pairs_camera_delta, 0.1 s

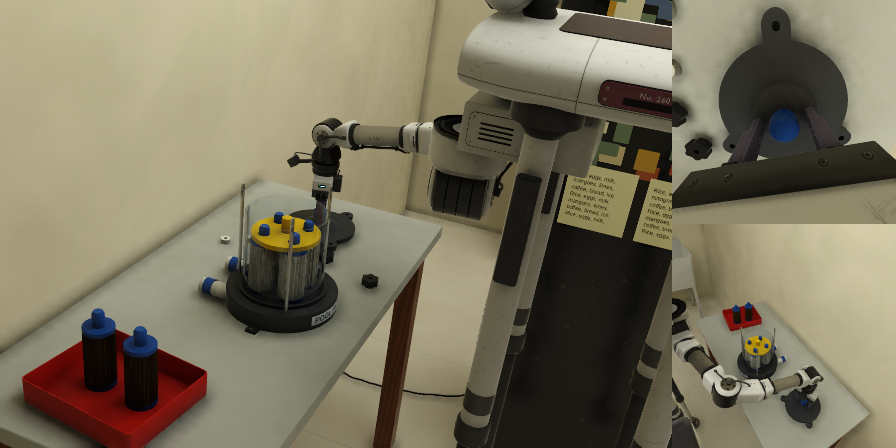R -40 -22 1960, -10 89 45, 9 -44 89, 58. Base. Camera 880, 9 -90 -43

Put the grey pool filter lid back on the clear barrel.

position x=+0 y=+0 z=+0 rotation rx=+0.1 ry=-0.1 rz=+0.0 grip=-40
